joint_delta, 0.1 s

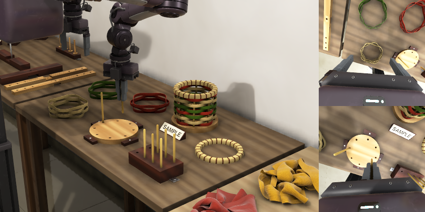R joints 77 21 -108 104 -71 -18 145, 357 -47 151, 0 -1 -100, 45 -89 1, 6. L joints 100 68 -118 121 -72 -7 -23, 373 285 237, 0 0 -100, 26 -97 0, 110. Torso joints 900. Base. Camera -565 -1444 821, 56 73 -39, 79 -61 -1

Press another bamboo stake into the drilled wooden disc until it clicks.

R502406508406496530505494 B500500500
